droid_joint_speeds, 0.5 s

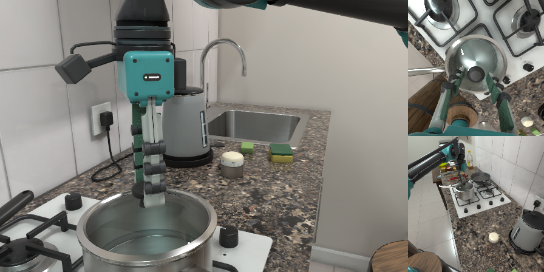R joints -87 33 82 0 90 0, 248 698 198, 0 1 -100, 100 -5 0, 53. Camera -141 791 378, 88 -38 -29, -40 -92 1

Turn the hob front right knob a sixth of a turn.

[0.01, 0.02, -0.10, 0.00, 0.00, -0.01, 0.48]
